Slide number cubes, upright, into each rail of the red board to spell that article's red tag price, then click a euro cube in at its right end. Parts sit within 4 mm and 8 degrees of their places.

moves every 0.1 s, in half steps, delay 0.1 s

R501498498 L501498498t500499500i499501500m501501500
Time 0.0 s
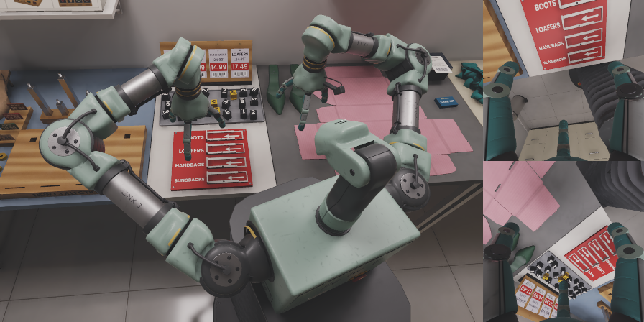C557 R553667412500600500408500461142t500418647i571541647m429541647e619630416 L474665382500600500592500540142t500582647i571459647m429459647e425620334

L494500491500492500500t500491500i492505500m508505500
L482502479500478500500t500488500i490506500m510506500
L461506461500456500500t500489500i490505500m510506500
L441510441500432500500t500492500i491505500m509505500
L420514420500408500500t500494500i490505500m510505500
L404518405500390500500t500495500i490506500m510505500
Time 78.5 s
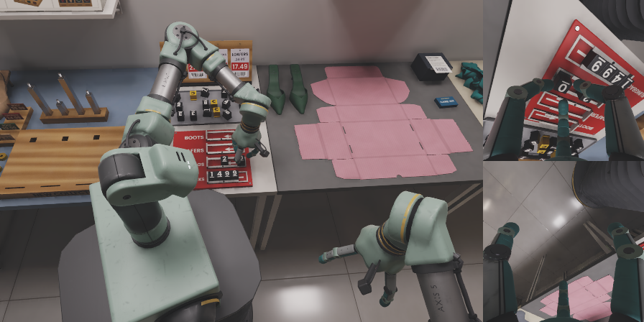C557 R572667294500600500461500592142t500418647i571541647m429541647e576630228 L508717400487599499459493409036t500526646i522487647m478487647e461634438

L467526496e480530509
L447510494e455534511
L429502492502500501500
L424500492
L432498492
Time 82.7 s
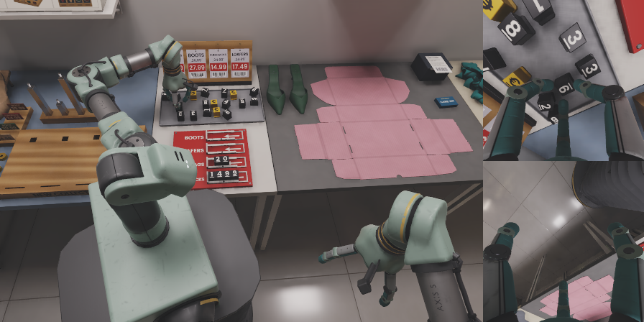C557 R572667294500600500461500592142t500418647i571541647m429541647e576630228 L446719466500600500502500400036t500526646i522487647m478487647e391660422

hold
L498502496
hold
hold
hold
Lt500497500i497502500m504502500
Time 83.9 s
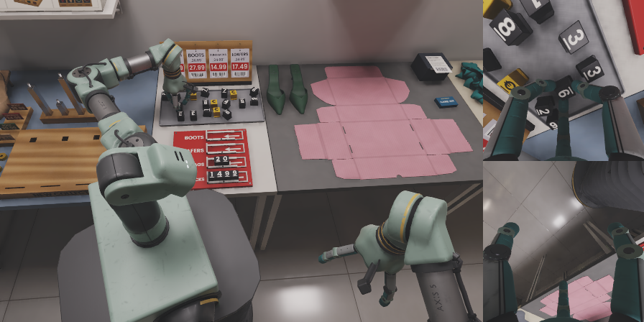C557 R572667294500600500461500592142t500418647i571541647m429541647e576630228 L445722466500600500503500400029t500523647i519489647m481489647e390661421

L499470497i492505496
L502446497
L511436486i492504497m507504497e507486507
L526440471e511488509
L549456446502498501500e514494511
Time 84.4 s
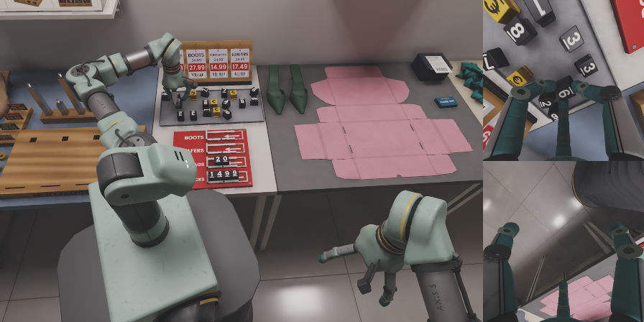C557 R572667294500600500461500592142t500418647i571541647m429541647e576630228 L446716465500600500503500400027t500522646i519490646m482490646e390659421

L570470424e521498516
L589482403e533502523
L601492387500498500500e544498531
L608496379500496500500e562494540
L611498376e575486546
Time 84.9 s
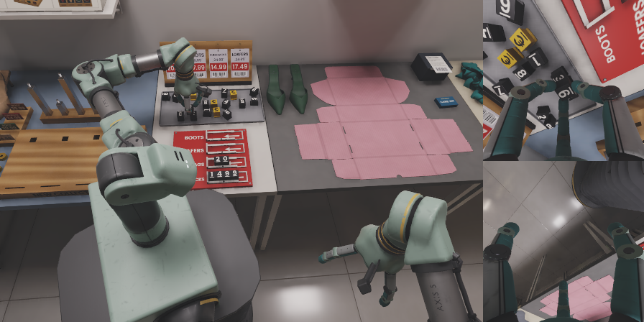C557 R572667294500600500461500592142t500418647i571541647m429541647e576630228 L461712450500600501504501400027t500522646i519489646m482490646e394659424

L613498375500496500500
L612498374
L612500374501496498500
L612500374
L612500374501496498500
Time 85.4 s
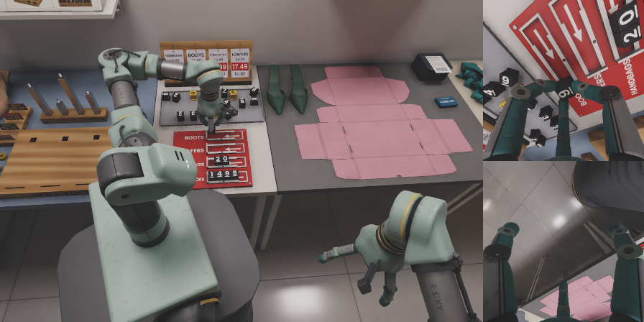C557 R572667294500600500461500592142t500418647i571541647m429541647e576630228 L483712427499600502506502400027t500522646i519489646m482490646e411654434

L611500376
L602500385500496500500e673456523
L589500398e657464511
L570498421
L547498445
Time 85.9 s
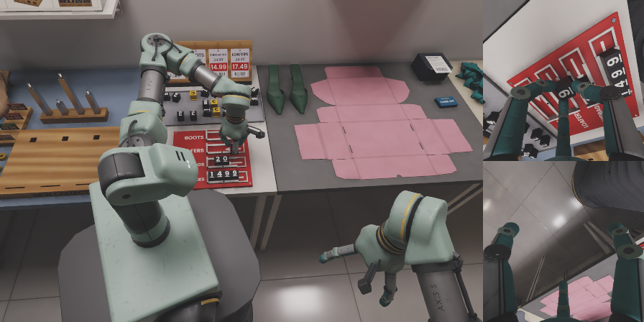C557 R572667294500600500461500592142t500418647i571541647m429541647e576630228 L503712406499600503508503400027t500522646i519489646m482490646e442645441

L526498467
L511498483
hold
hold
hold
L499512502495498497500
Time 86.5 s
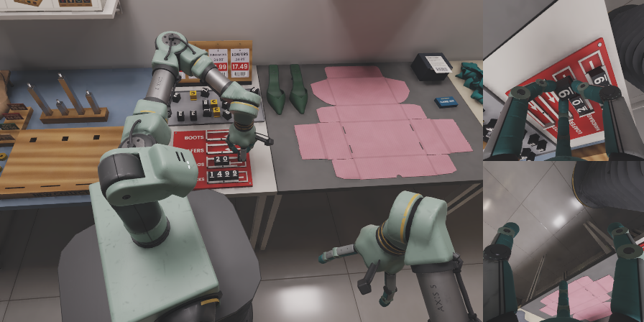C557 R572667294500600500461500592142t500418647i571541647m429541647e576630228 L508712400499600503508503400027t500522646i519489646m482490646e453643441

L501526503493496496500
L500536504493496496500
L499536502
L496526500
L497516498
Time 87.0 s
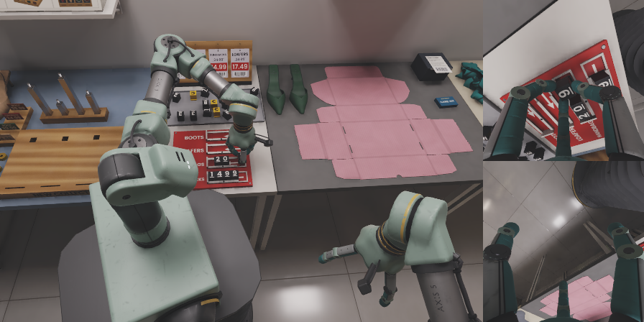C557 R572667294500600500461500592142t500418647i571541647m429541647e576630228 L509717401501600500510499400027t500522646i519489646m482490646e451646441

L497512498
L497510498
L498508499
L498504499
hold
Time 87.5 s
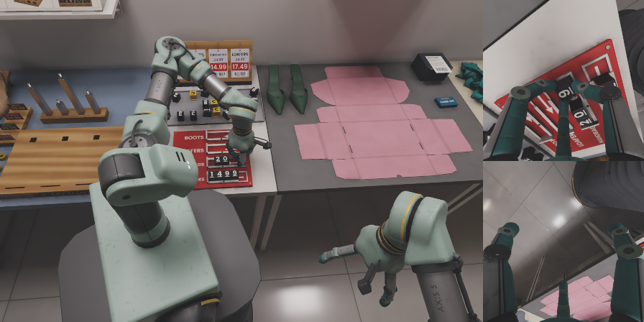C557 R572667294500600500461500592142t500418647i571541647m429541647e576630228 L508720401501600499510499401027t500522646i519489646m482490646e451648441

hold
Lt500496499i494503498m505503498
Lt500499499i498501499m502501499
Lt500501500i501500500m499500500
Lt500502500i502499500m498499500
Lt500502500
hold
L499496497
L499480497i501499500m498499500
L499466497500502500500m498498500
L499464497499510502500i501499500
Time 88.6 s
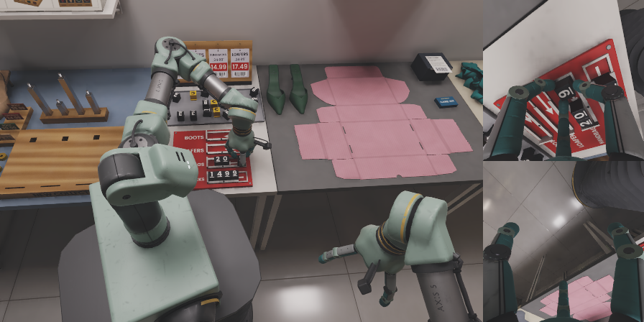C557 R572667294500600500461500592142t500418647i571541647m429541647e576630228 L508721401501600499510499401033t500525646i521488646m480489646e451648441

L499474497500522504500i501499500
L500484496498540511500
L500490496497558515500
L503492495498566518500
L502494497495568518500
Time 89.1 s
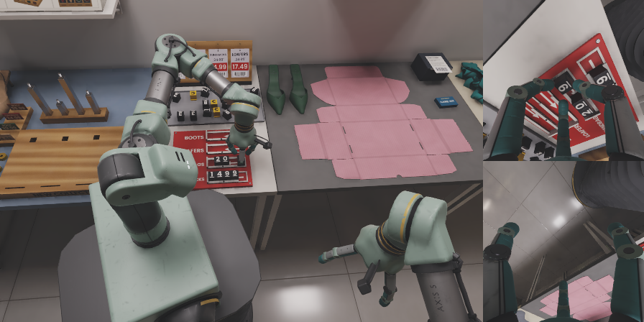C557 R572667294500600500461500592142t500418647i571541647m429541647e576630228 L508716400498600499498499400035t500525646i522487646m478487646e453645441

L503494495496556514500
L500498496495542511500
L498518496
L495538497e514510500
L485538497
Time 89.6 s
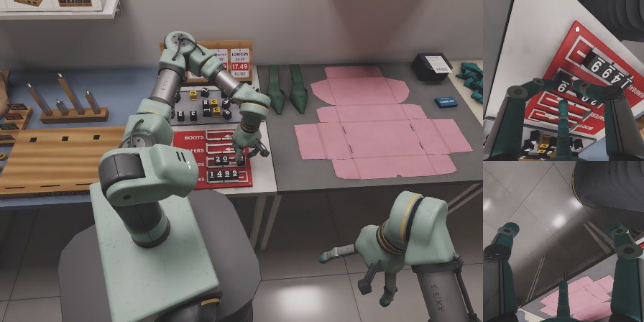C557 R572667294500600500461500592142t500418647i571541647m429541647e576630228 L509716400487599499460494409035t500525646i522487646m478487646e459642440

L471526498
L451510495
L435502494
L429500492
L436498492501500503500
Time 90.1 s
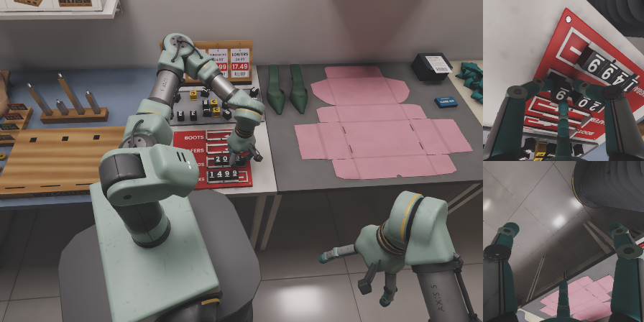C557 R572667294500600500461500592142t500418647i571541647m429541647e576630228 L503721400487599499458493409036t500525646i522487646m478487646e456645441

L456498495
hold
hold
hold
hold
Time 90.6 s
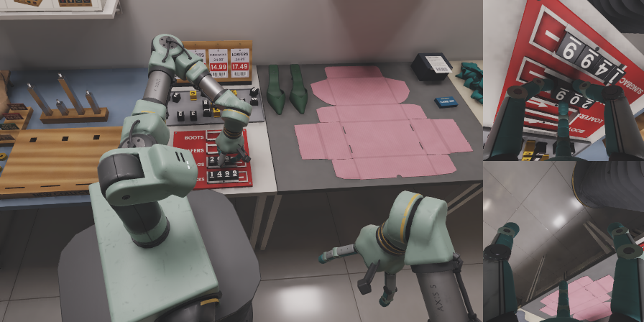C557 R572667294500600500461500592142t500418647i571541647m429541647e576630228 L495721399486599499458493409036t500525646i522487647m478487646e449646441

hold
hold
L501488498
L506476499
L508462498
L504454500501498498500
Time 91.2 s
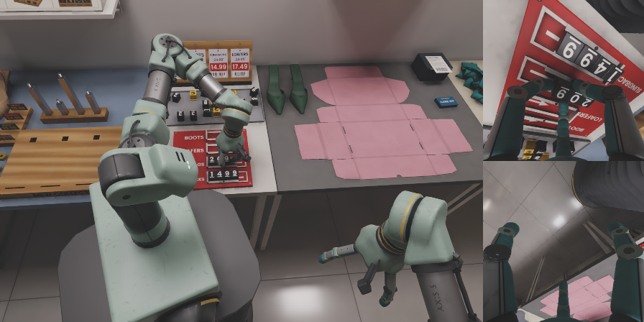C557 R572667294500600500461500592142t500418647i571541647m429541647e576630228 L495720399486599499458493409036t500525646i522487647m478487646e449645441

L494460510501486498500
L479474525504468498500
L458488547508438498500
L441494569513412499500
L424498589516386498500
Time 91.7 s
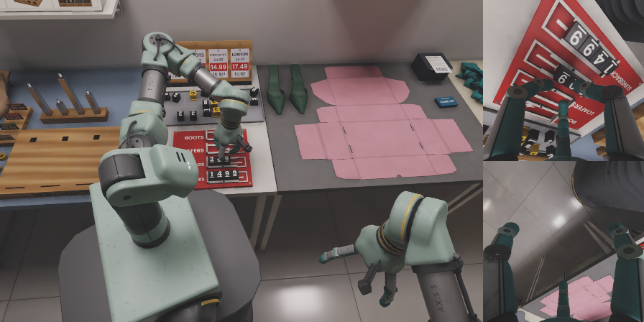C557 R572667294500600500461500592142t500418647i571541647m429541647e576630228 L493714403487599499476495403036t500525646i522487647m478487646e443644441

L412498603517370496500
L406500609517360496500
L404500612517356496500
L404500612517354496500
L403500614514354497500e388552445
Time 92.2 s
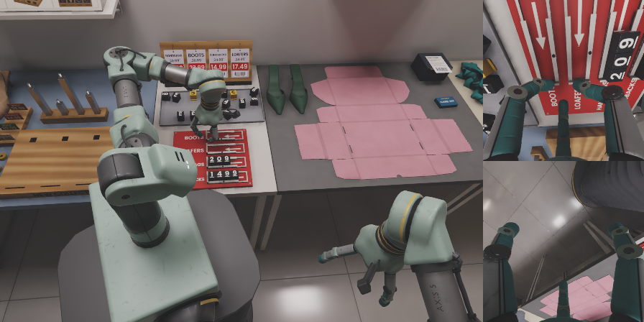C557 R572667294500600500461500592142t500418647i571541647m429541647e576630228 L476715423491600498558504419036t500525646i522487647m478487646e415653435

L403498614514354497500e406548447
L403500614512354496500e421544449
L404500612511354498500e438540456
L404500612511354498500e453536463
L404498612509354497500
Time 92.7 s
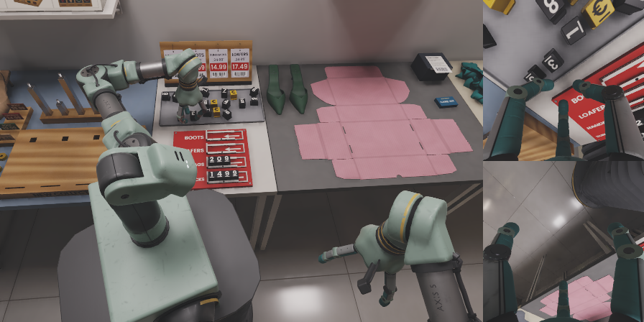C557 R572667294500600500461500592142t500418647i571541647m429541647e576630228 L458715445494600499600506503036t500525646i522487647m478487646e396662425

L404498612509354497500
L404498612508354495500e483502486
L407498611505356496500
L412500603505368496500
L423498591504384498500e507492507
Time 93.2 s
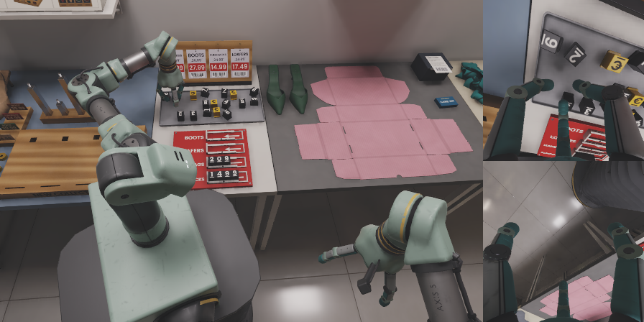C557 R572667294500600500461500592142t500418647i571541647m429541647e576630228 L442715465498600499561502579036t500525646i522487647m478487646e390666420

L441498569504410498500e507490507
L459496550503436499500e511492509
L475496527503462499500
hold
hold
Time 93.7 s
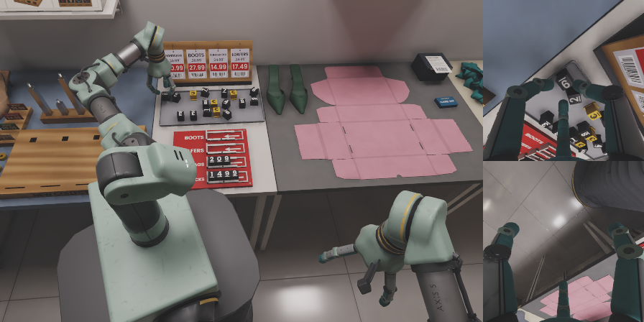C557 R572667294500600500461500592142t500418647i571541647m429541647e576630228 L430716479500600500506500600036t500525646i522487647m478487646e391665421

hold
hold
L500514496500498500500
L500532496500496500500
L500540496
L499536497500496500500
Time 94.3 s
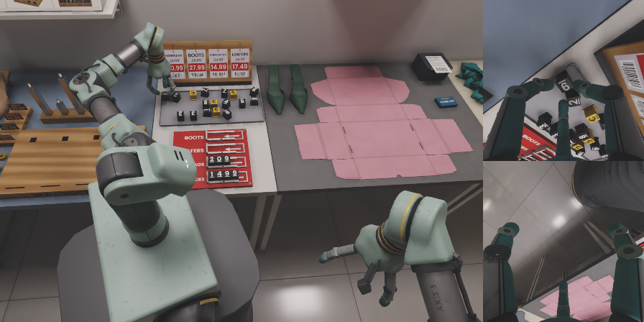C557 R572667294500600500461500592142t500418647i571541647m429541647e576630228 L430717479500600500502500600036t500525646i522487647m478487646e391666421

L499522497
hold
hold
hold
hold
